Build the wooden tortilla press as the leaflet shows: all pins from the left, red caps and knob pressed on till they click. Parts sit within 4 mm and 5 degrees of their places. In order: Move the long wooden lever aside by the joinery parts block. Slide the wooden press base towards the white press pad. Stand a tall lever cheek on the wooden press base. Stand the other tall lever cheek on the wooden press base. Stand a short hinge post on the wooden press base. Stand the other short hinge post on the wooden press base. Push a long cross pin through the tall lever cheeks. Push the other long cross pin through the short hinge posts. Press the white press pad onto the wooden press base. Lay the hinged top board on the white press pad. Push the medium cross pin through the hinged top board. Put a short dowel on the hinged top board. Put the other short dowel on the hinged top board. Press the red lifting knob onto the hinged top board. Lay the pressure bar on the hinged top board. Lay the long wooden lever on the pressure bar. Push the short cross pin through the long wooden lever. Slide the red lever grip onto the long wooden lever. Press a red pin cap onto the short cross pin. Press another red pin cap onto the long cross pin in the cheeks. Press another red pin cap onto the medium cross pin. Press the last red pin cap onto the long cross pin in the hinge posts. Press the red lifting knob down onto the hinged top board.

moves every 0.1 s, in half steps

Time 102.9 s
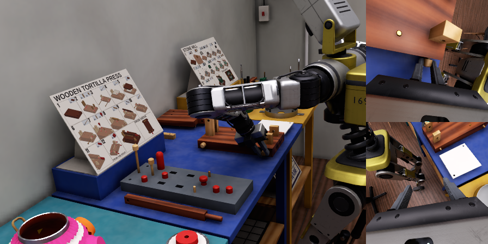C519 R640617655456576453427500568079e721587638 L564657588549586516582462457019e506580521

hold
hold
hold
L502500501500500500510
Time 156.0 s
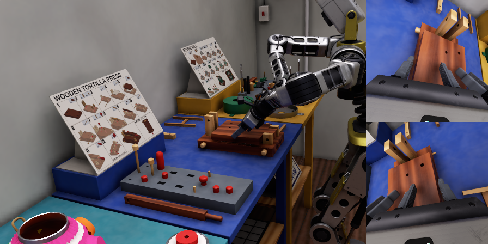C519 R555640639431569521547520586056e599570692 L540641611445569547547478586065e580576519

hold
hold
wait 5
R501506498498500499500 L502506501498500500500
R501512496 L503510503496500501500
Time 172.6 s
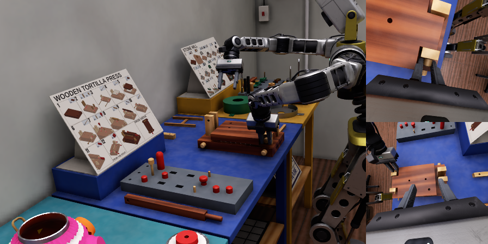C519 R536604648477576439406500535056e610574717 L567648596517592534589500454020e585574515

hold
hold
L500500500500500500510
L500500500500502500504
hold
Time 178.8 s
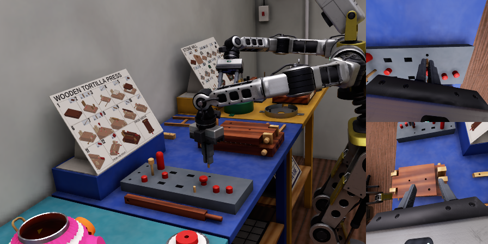C519 R536604648477576439406500535056e610575717 L508639542500600500573500432007e577571523

hold
B500500499
B500500492
B500500480
R500500502 B500500465
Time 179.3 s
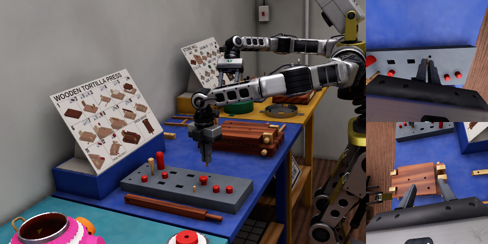C519 R537604651476576440407500537056e613575719 L506639546500600500571501430007e574571525

R501500504 B500500452
R501500504 L499498504 B500500441
B500500433
B500500428
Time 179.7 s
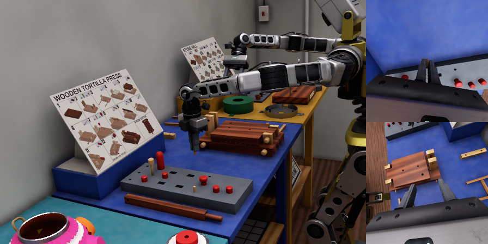C519 R544604673466576445415500552056e630575726 L496639574500600500558500419007e560571542

L500500500500502500500 B500500427
R500500500 B500500429
B500500433
B500500441
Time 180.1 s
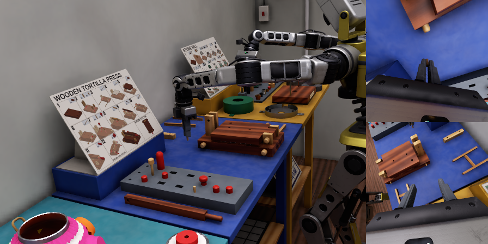C519 R559604697455576453428500569056e654575731 L491639611500600500539500408007e546571566

B500500452
R500500498 B500500464
L499500496 B500500478
Le500492500
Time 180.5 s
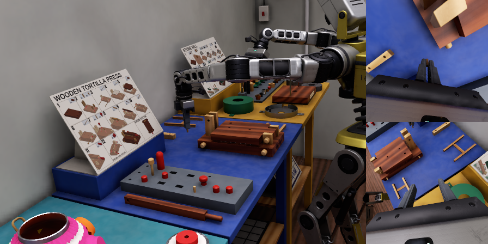C519 R568604709450576459436500577056e667575731 L491639631500600500528500404007e540571580

R497500497 L499500496500498500500
L500500498
hold
hold
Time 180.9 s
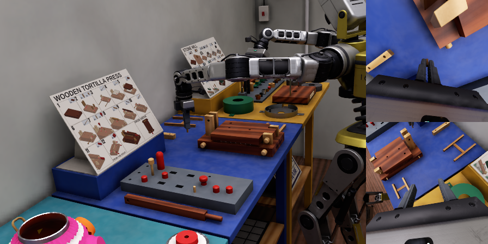C519 R568604708450576459436500577056e666574731 L491639630500600500529500404007e540570580

hold
hold
R500500500 L513476501500514500500
L529450501500528500500
L548428501500542500500
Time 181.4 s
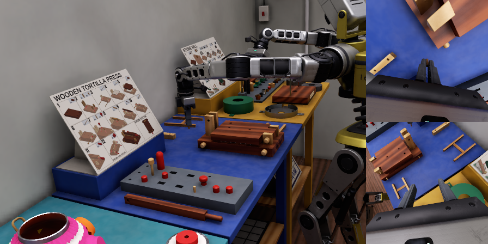C519 R568604708450576459436500577056e666574731 L494634631500600500519500402007e541569577

L564418499500554500500
L582432501500562500500
L601456503500564498500
L610488503498562499500
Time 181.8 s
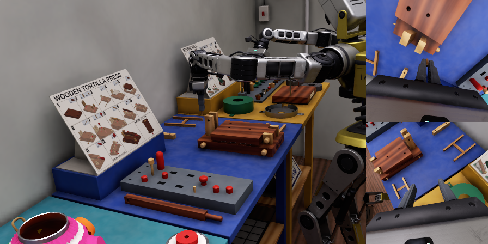C519 R568604708450576459436500577056e666574731 L508621631499600501482500402007e545568567

L612516502498560499500e514510464
L601548503500558498500
L585570503500552498500
L554570502500536498500
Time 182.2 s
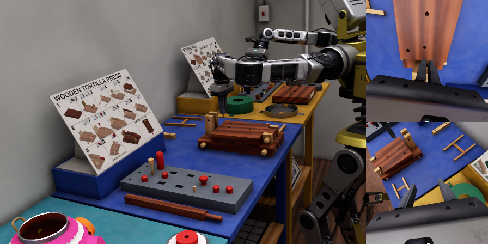C519 R568604708450576459436500577056e666575731 L530626631499600500442499419007e547571561

L527556500501518498500
L510530500
L502510500500502500500
hold
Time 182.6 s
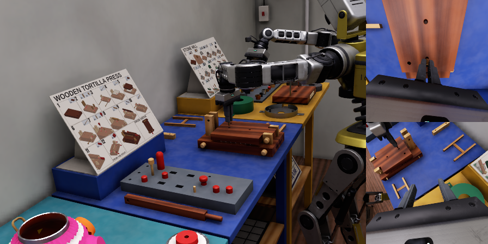C519 R568604708450576459436500577056e666574731 L535636631500600500432500427007e547572560

hold
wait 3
L500502500
L502506500500498500500
L502510500
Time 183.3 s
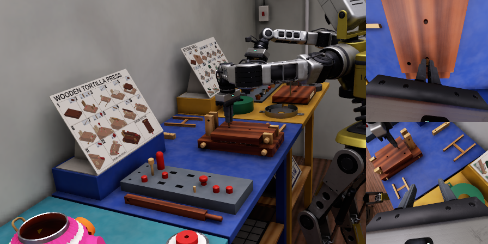C519 R568604708450576459436500577056e666574731 L535637631500600500432500426007e547573561

L500512500
L498512500
L500512500
L500512500
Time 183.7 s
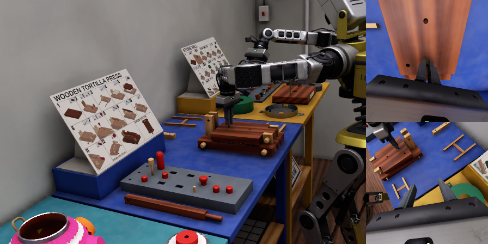C519 R568604708450576459436500577056e666574731 L535639631500600500432500426007e546573561

L500510500
L500510500
L500512500
L500510500
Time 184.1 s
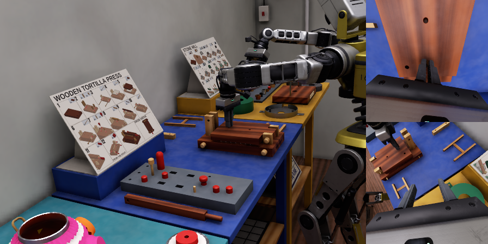C519 R568604708450576459436500577056e666574731 L535642631500600500432500426007e546573561

L500506500
hold
hold
L500500500
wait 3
L500500500500500500513
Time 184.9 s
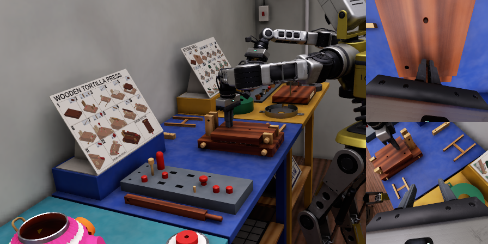C519 R568604708450576459436500577056e666575731 L535642631500600500432500426007e546573561

hold
hold
hold
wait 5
L500474500500500500518
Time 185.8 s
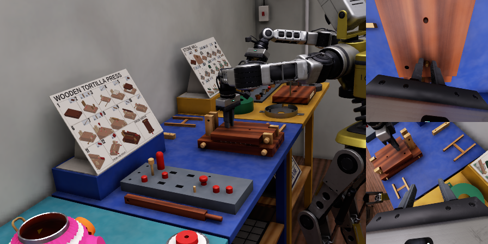C519 R568604708450576459436500577056e666574731 L535641631500600500433500426020e546573561

L499450494500498500500
L491444471498484499500
L480454443494466499500
L467474413490448500500
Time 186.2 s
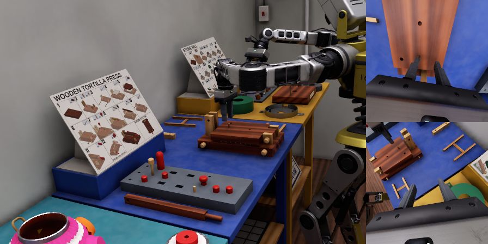C519 R568604708450576459436500577056e666575731 L532630623500600498446498416038e549574556

L461492394486434503500
L458502384487428505500
L458504383485428506500
L457506381485430508500e540534460
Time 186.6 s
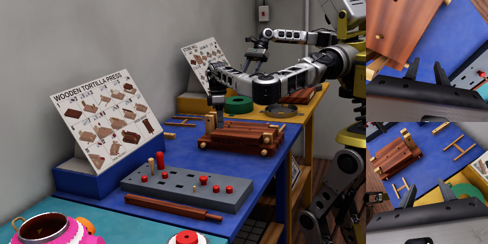C519 R568604708450576459436500577056e666575731 L524630602500599489489489401038e558581544

L457506381486430510500e539534464
L458504383484430512500e536526469
L456504383485430514500e527510477
L456504383485430516500e526494478
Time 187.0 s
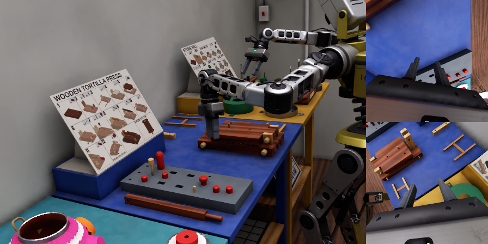C519 R568604708450576459436500577056e666574731 L514631573501598478547481414038e565587537

L457504381484430518500e522490480
L456502381484432520500e514498489
L456502383485432522500
L456502383485432522500
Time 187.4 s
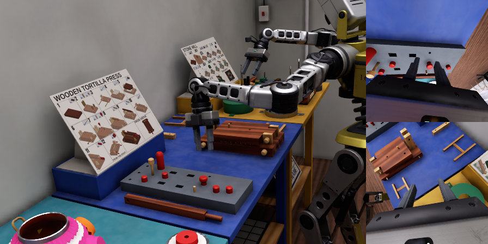C519 R568604708450576459436500577056e666575731 L505632548501595469586483451038e569586534

L456504383485432524500
L454508383484434526500
L457514389484440526500
L470524417488458519500e488504511
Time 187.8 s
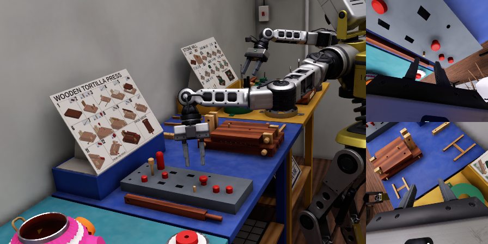C519 R568604708450576459436500577056e666575731 L497634524502591460600496497038e567584535

L482530449493478512500e494508508
L489520478496492507500e497502503
hold
hold
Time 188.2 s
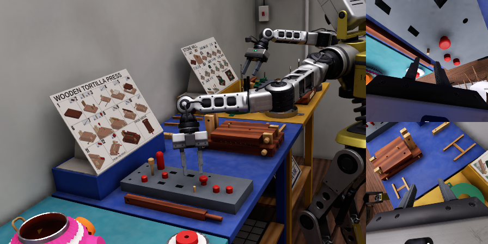C519 R568605708450576459436500577056e666575731 L495638519501591458600500503038e566585536

L500500500500500500500
hold
hold
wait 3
L500516498
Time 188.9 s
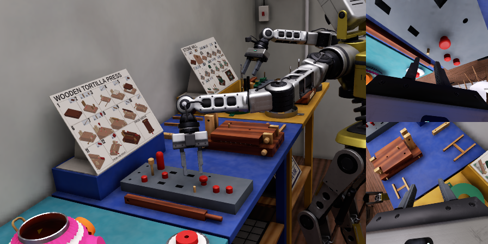C519 R568604708450576459436500577056e666575731 L495638519501591458600500503038e566585536

L499534496
L500544492
L502544489
L502536491
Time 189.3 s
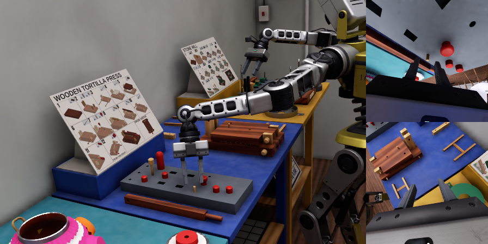C519 R568604708450576459436500577056e666575731 L495646518501591458600500503038e566585536

L499524494
L500512498
L500504500
hold
